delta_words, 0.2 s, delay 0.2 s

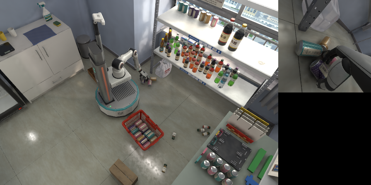R 90 2278 1922, -10 96 -27, 99 8 -8, 78, tips 21 17 176, 34 116 178, 9 116 178, -14 57 94, -30 56 84. Base. Camera 2333, 0 81 59, 100 -1 0

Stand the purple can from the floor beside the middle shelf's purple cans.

R left 8 down 13 away 1 tipaway 0 open 1t500500500i500500500m500501500r499500499l500500500 B500500500
